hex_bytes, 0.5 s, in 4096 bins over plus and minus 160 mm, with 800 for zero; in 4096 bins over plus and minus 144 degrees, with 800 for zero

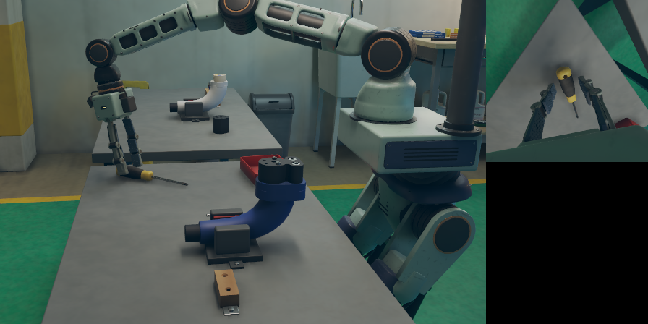R -282 436 1342, 21 98 -8, 36 0 93, 57. Base. Camera 476, 1 30 95, 100 -2 0

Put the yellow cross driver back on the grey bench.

76C7FF38F80080080045F800800800
